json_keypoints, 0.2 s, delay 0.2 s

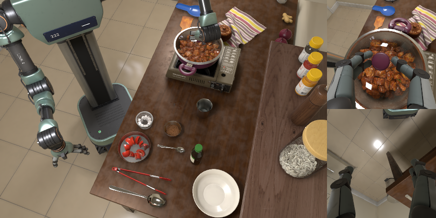R 526 -237 831, 0 0 -100, 0 100 0, 126, tips 0 -75 146, 12 74 147, -12 74 147. L 284 571 994, -62 23 -75, 47 87 -13, 42, tips 0 31 145, 12 -28 147, -12 -29 146. Camera 1066 5 1938, -45 20 -87, 44 90 -3
{"right": {"points": [526.1, -236.9, 950.9, 525.9, -310.2, 831.0, 525.9, -164.1, 830.7], "thumb": [0.0, -74.9, 145.6], "index": [11.5, 73.6, 146.7], "middle": [-11.5, 73.6, 146.7]}, "left": {"points": [358.8, 544.2, 1083.8, 299.0, 598.4, 989.8, 269.4, 544.3, 997.9], "thumb": [0.0, 31.1, 144.6], "index": [11.5, -27.6, 146.7], "middle": [-11.5, -28.8, 145.7]}}

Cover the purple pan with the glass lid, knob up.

{"right": {"points": [526.1, -237.0, 950.9, 526.0, -310.2, 831.0, 526.0, -164.1, 830.9]}, "left": {"points": [359.7, 544.4, 1084.5, 304.4, 606.8, 989.1, 265.8, 536.0, 999.8], "thumb": [0.0, 42.1, 145.2], "index": [11.5, -41.3, 146.7], "middle": [-11.5, -40.4, 146.4]}}
